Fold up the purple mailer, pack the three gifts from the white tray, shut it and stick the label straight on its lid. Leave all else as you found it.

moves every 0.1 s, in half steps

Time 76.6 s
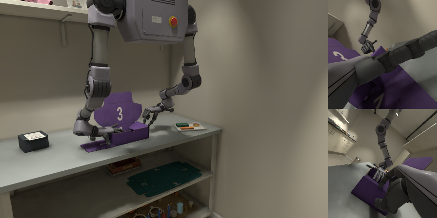C513 R474599590457584466435445447017t515524624i522569625m505543574r489540566l473538559e541529563 L429620554534588534428547449096t622499532i528373613m505368618r482373612l453366564e430530489

R479488479494500506500 Ll500499497
R472494474499500501500 Ll500499497
R468502473503500497500 Ll500499496
R473508476506500492500
R485508484 Ll500499497
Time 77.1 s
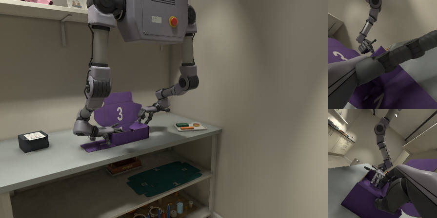C513 R466598584458584466434446447018t515523624i522569625m505543574r489540566l473538559e536530557 L429620554534588534428547449096t622499532i528373613m505368618r482373612l453365562e430530489

Ll500499495
hold
R501502496500500500500 Ll500499497
Ll500499496
Rt500500501i500499500 Ll500499496
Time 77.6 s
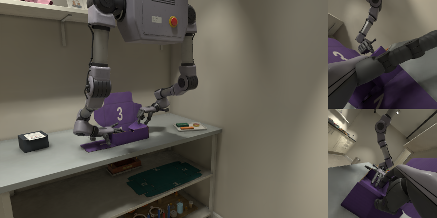C513 R466598583459585467434447447018t515523624i522569625m505543574r489540566l473538559e536530556 L429620555534588534428548449096t622499532i528373613m505368618r482373612l452364558e430530489

R504510493504500496500i500496500 Ll500499497
R509518489506500492500 Ll500499496
R509518492504500493500i499496500
R507516499t500501499i499496500
R507514501t501507499i500496499
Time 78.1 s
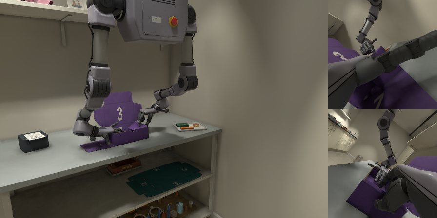C513 R467602583462587470432452445017t515522625i522566626m505543574r489540566l473538559e535530554 L429620554534588534428547449096t622499532i528373613m505368618r482373612l452363553e430530489

R507514501500500500500t501510498i500494498m500500498r500500498l500500499 Ll500500501
R506512500i499493498m500500497l500500498
R506510500t500507499i499492498m500500497r500500497l500500497
R504512499i499491498m500500497r500500497
R504514499t500506499i499491497m500500497l500501498
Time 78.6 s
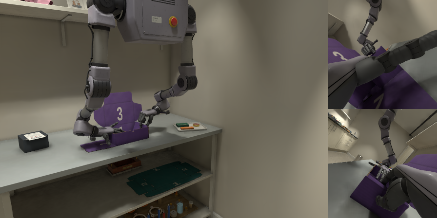C513 R468605583462588470432452445006t515531623i522561625m505543571r489540563l473538557e535530556 L429620554534588534428548449096t622499532i528373613m505368618r482373612l452363554e430530489

R503512497t501507499i499490497r500501498
R501512496t501507498i499490497m500500498l500501498
Rt501507498i499490497r500501498
Rt500507498i499490496m500501498
Rt500508498i499488495l500500499
